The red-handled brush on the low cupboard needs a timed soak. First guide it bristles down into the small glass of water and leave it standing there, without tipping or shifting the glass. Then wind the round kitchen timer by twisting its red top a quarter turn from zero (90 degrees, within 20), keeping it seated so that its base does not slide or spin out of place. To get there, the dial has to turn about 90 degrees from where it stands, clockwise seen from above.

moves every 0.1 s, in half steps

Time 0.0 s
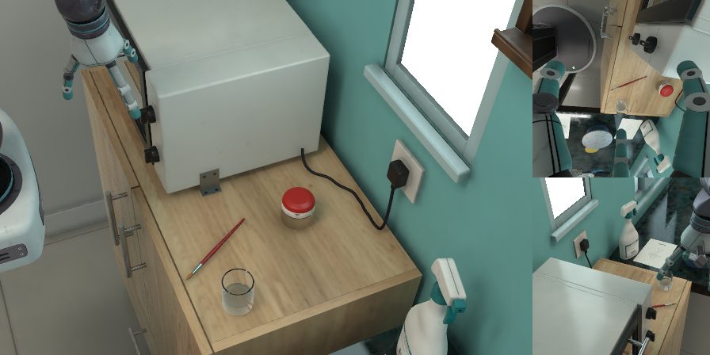C546 R448678465511598515598487513119t500431623i559534623m441534623e418581424

R501500498
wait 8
R503500497500498500500t500501500i499500500m501500500
R508502494501490498500t500504501i496497502m504497502
R513506492499480496500t500503500i497499500m503499500
R518512489499466491500t500505501i493496502m507496502
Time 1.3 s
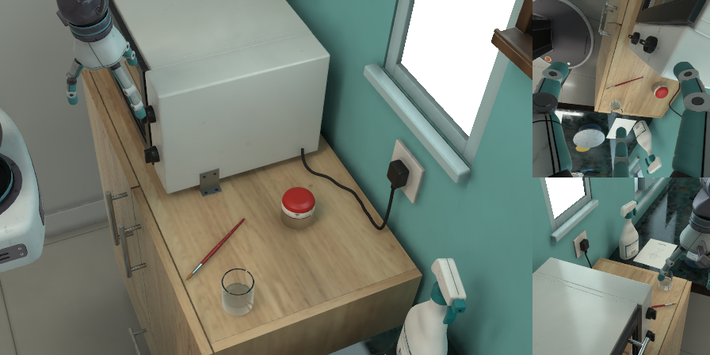C546 R449678464512598515597485521118t500434624i557533624m443533624e419581424

R523518486497454489500t500502499i498499499m502499499
R528518484496448486500t500504501i495497501m505497501
R530518484494446486500t500512502i486492502m514492502
R529518482494446486500t500502500i499500500m501500500
R529518482494446486500t500508501i490494501m510494501
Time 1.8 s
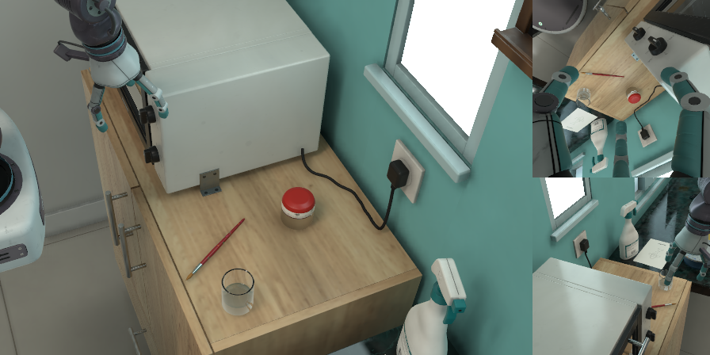C546 R456684461517597518570476567097t500443625i547527626m453527626e423582426

R529518482492446485500t500498498i504502497m496502497
R529518482492446485500t500502500i497498500m503498500
R529518482492448485500t500512500i486492499m514492499
R529518482491448482500t500502499i499500499m501500499
R529518482491448482500t500510499i490494499m510494499
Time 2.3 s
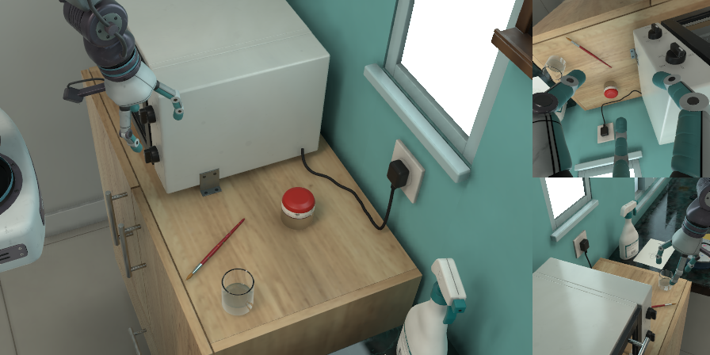C546 R463688457522596519531475592078t500451625i538522625m462522625e429584428

R529518482488448484500t500500499i502501499m498501499
R529518482488448484500t500499499i504502499m496502499
R529518482486448483500t500497499i504502499m496502499
R529518482486448483500t500500499
R529516482486448483500t500502500
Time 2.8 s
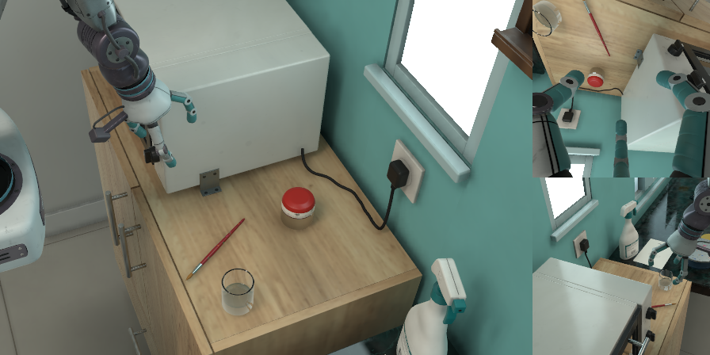C546 R471694454528594519476487596083t500451623i541524623m459524623e436587429

R527516481485448483500t500507500i495497500m505497500
R526518483485448483500t500505500i496498500m504498500
R526518483485450483500t500507500i492495500m508495500
R526518483484450484500t500502500i497498498m503498498
R527516481482452484500i499499499m501499499
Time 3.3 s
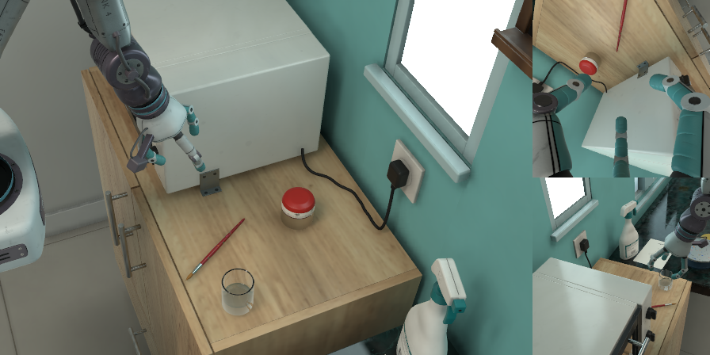C546 R477698451532593519437506578068t500458623i535520623m465520623e443591430

R524514483484454484500t500502500i497498499m503498499
R517512486487466488500t500507500i492495499m508495499
R511508491492478491500t500501500i499499500m501499500
R507502492t500504499i496498499m504498499
R502500494498498499500t500505499i495497499m505497499
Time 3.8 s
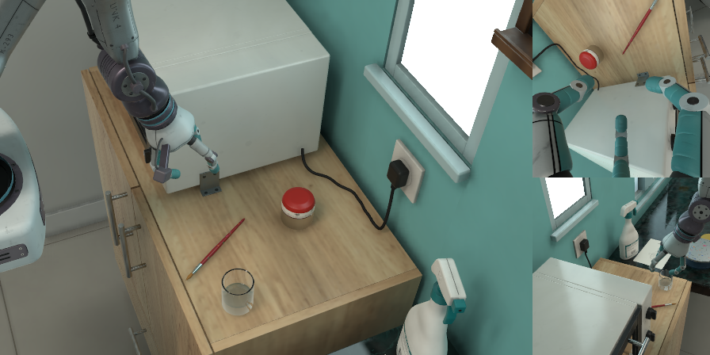C546 R481701448536591519420520557059t500462623i531518622m469518622e447594430

Rt500505499
R501500498500500500500t500496499i506503500m494503500
hold
hold
R501498496
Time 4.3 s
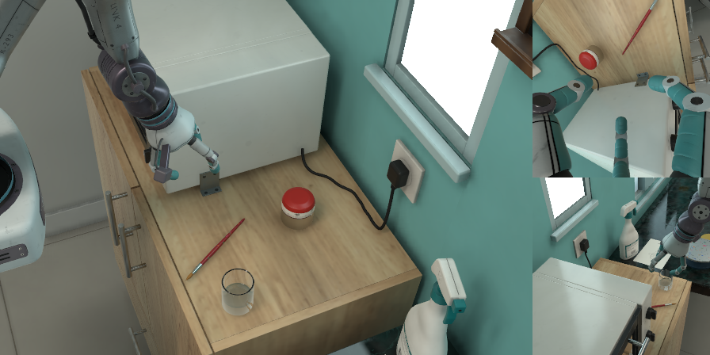C546 R481701448536591519420520557066t500460621i534520621m466520621e447594430

R500498494
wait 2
R501500498
hold
R501504498
R501514498e500516500
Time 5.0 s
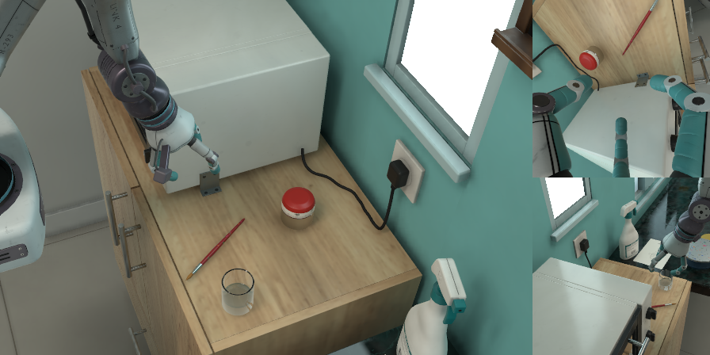C546 R481701448536591519420520557068t500459621i535520621m465520621e447594430

R501530498e498530499
R501544498e502544501
R501552496e509550505
R501548496e506546502
R499542497e502542501
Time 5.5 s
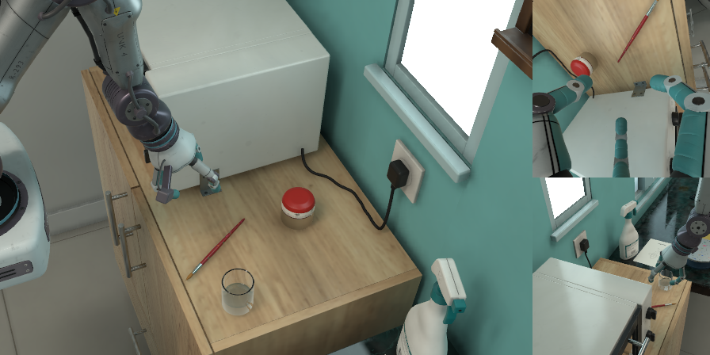C546 R481712448536591519420520557068t500459621i535520621m465520621e448605431

R499538497e500540500
R501538498e500540500
R501540498e500540500
R501538498e498538499
R499530497e493534496
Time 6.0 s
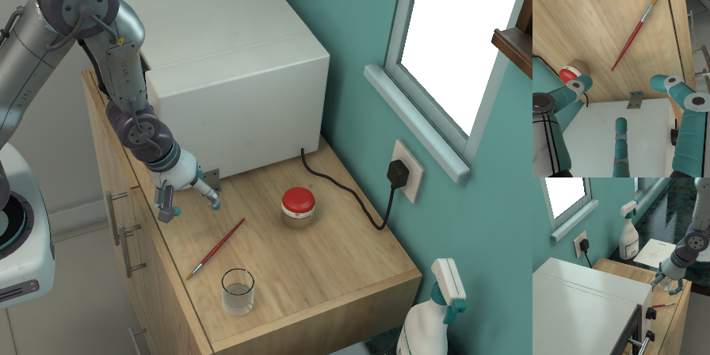C546 R481724448536591519420520557068t500459621i535520621m465520621e448616431

R499518497e487522494
hold
R501500496
hold
hold
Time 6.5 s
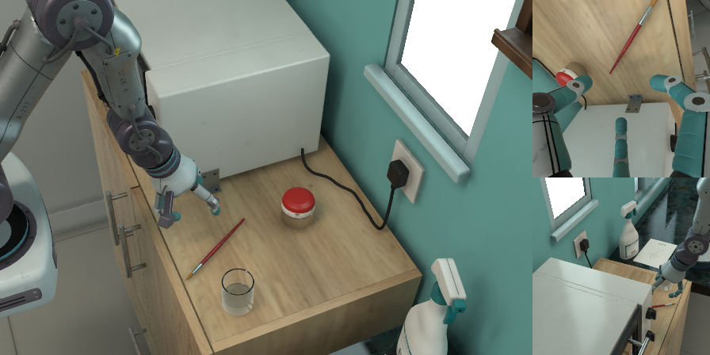C546 R481726448536591519420520557068t500459621i535520621m465520621e447619430

hold
R504506501499500502500t500503500i496498500m504498500
R510512503498500506500t500507500i491495499m509495499
R515520505494500511500t500503498i498499499m502499499
R520526509493500515500t500505499i493496498m507496498
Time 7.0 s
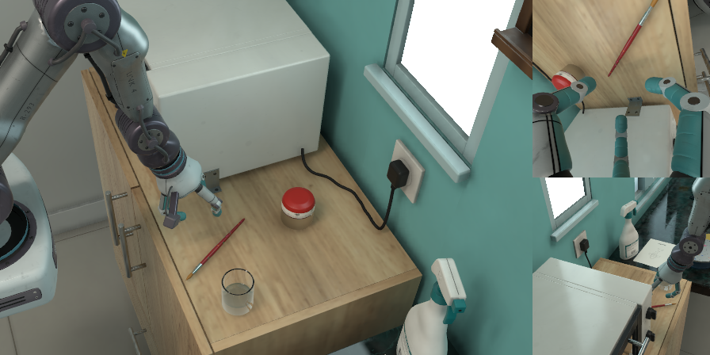C546 R483729449532593517419518556056t500464621i530517621m470517621e449621431

R524530510493500515500t500497498i501501495m499501495
R524532510491500514500t500501495i500500495m500500495
R522532509491500516500i501501495m499501495
R522530509493500517500t500502496i499499495m501499495
R524530510493500515500t500502498i497498496m503498496
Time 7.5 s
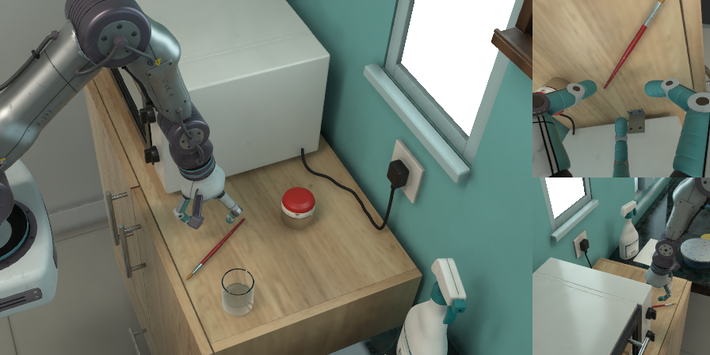C546 R489737452518598509417510555054t500465616i529517614m471517614e457630435

R522532509493500515500t500505497i496498497m504498497
R518536508493500515500t500507496i496498498m504498498
R515540507494500513500t500508497i496498499m504498499
R510544503494500513500
R504544499494500511500t500500501i493496497m507496497
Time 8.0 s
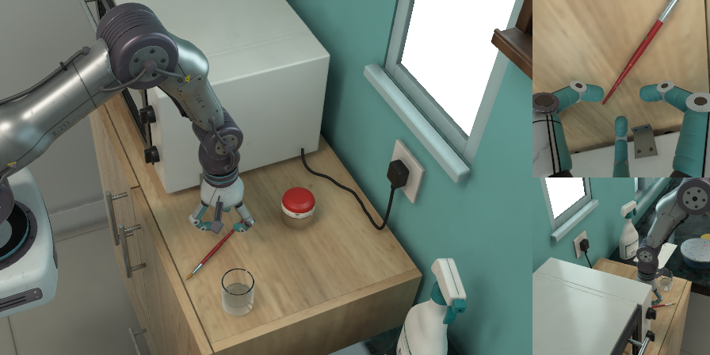C546 R493748454504600502416502555040t500474611i524514611m476514611e464642439

R501534498496500507500t500497500i497498500m503498500
R501522498499500504500t500504499i497498499m503498499
R501510498499500502500t500510496i493496497m507496497
R499502497t500503499i498499500m502499500
Rt500503499i494497498m506497498
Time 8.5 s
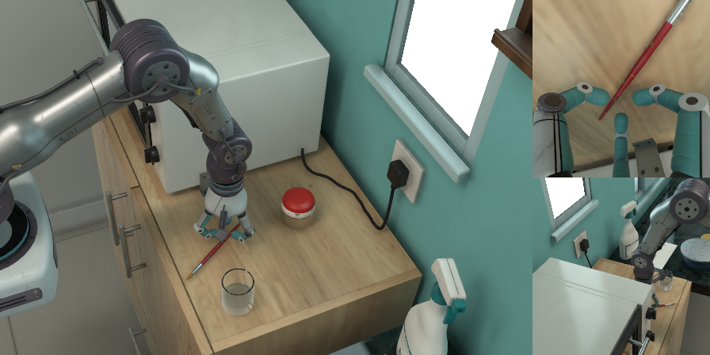C546 R493753454500600500416500555027t500479610i517510609m483510609e467647441

Rt500497502i504502503m496502503
Ri504502502m496502502
hold
R499500497
R498504499
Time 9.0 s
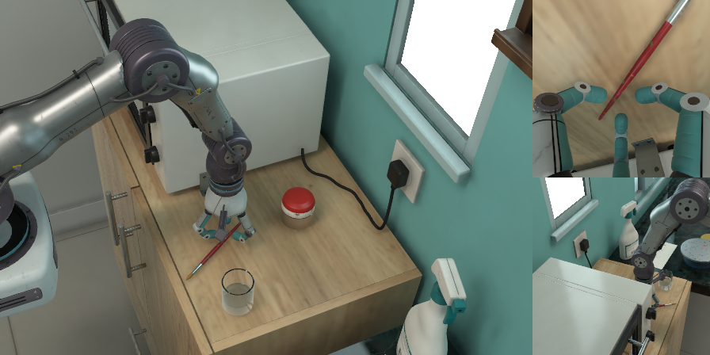C546 R493753454500600500416500555033t500477611i520511611m480511611e467647441

R498508499
R498510499
R499510497
R499510497
R499510497
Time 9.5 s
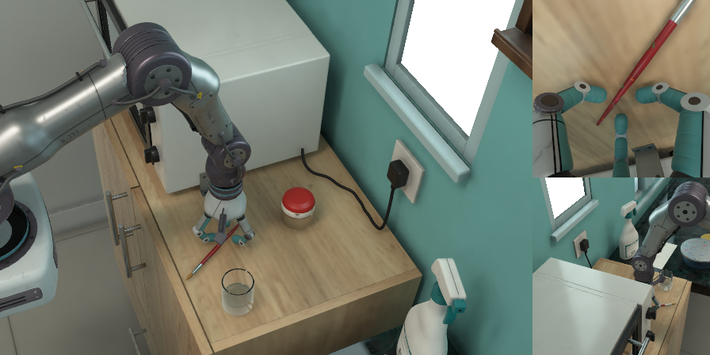C546 R493756454500600500416500555033t500476611i520512611m480512611e468649441

R499510497
R499510497
R499498497
hold
hold
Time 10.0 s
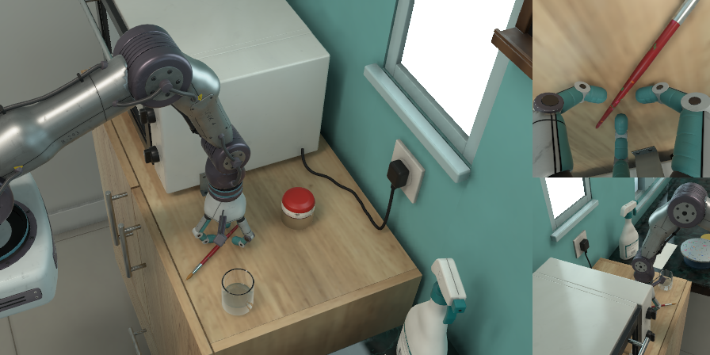C546 R493757454500600500416500555034t500477611i520512611m480512611e468650441

hold
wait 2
Rt500506500i496498500m504498500
hold
Ri496498500m504498500
R499500497t500503500i496498500m504498500
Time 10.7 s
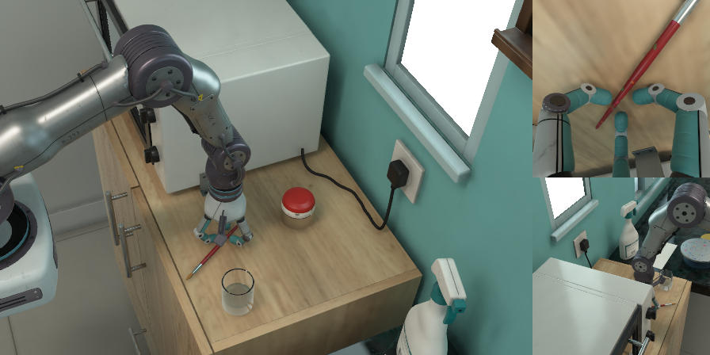C546 R493757454500600500416500555024t500482611i517510611m483510611e468650441

Rt500502500i496498500m504498500
Rt500502500i496498500m504498500
Rt500503500i496498500m504498500
R498502499t500504500i496498500m504498500
Ri496498500m504498500
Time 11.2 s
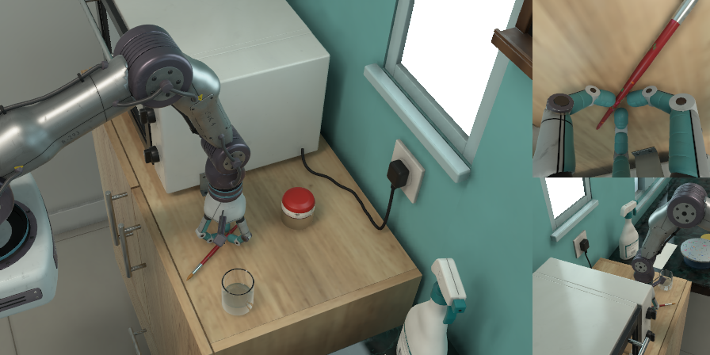C546 R493757454500600500416500555015t500486611i512507611m488507611e468650442

R499502497t500504500i496498500m504498500
Rt500504500i496498500m504498500
Rt500504500i496498500m504498500
Rt500498500i496498500m504498500
Ri495497500m504497500
R501502498m505497500
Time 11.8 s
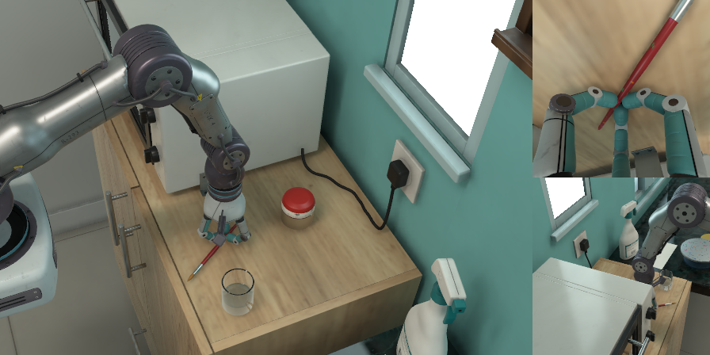C546 R493757454500600500416500555005t500487611i507504611m493504611e468650442

Ri496498500m504497500
Rt500503499i498499498m502499498
Rt500505498i496497496m504498496
R501502498
Rt500505498i495497496m505497496
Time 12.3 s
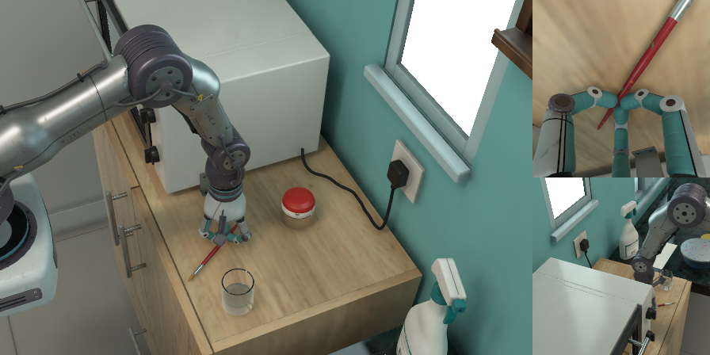C546 R493757454500600500416500555003t500488611i505503611m494503611e468650442

R499500497
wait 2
R499496497
R499488497
R501478498
R501468496501502498500
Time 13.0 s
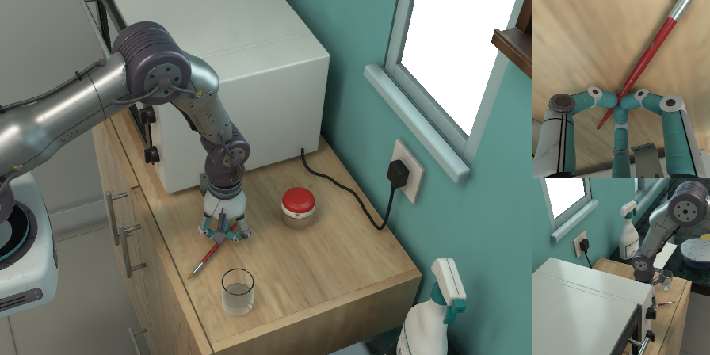C546 R493755455500600500416500555003t500488611i505503611m494503611e467648441

R503452490504506493500
R507436485508512488500
R512420476513518479500
R516410469517524472500
R520406464519530466500
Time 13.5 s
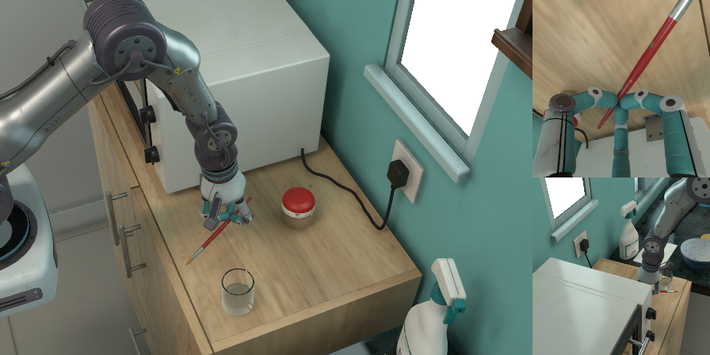C546 R496736450517598508425508566003t500488611i505503611m494503611e459631434

R523410461522532465500
R525420455522532465500
R528430450522532465500
R534444446522534465500
R535454444522534463500
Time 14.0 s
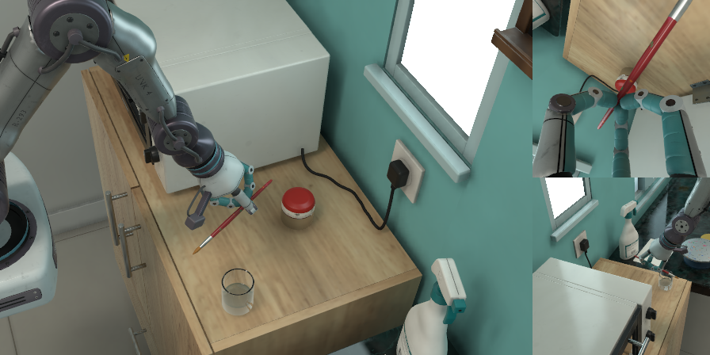C546 R502717441548586516449513585003t500488611i505503611m494503611e448617422

R535460442522532463500
R538462441523532461500
R540462439523532461500
R538468441521528460500
R527492454520522464500
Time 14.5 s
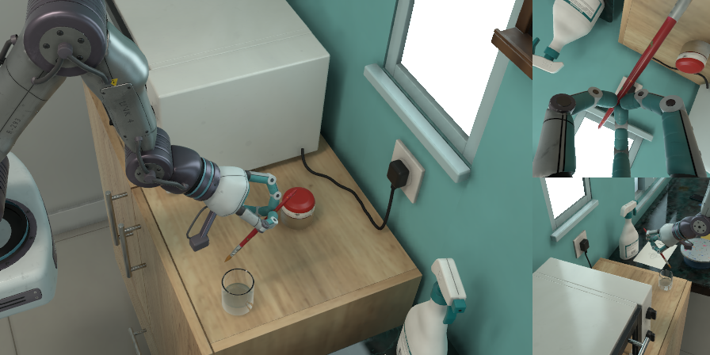C546 R514705425581558512483505598003t500488611i505503611m494503611e450618415

R514518469516516469500
R505526483511508478500
R501522492506504487500
hold
hold
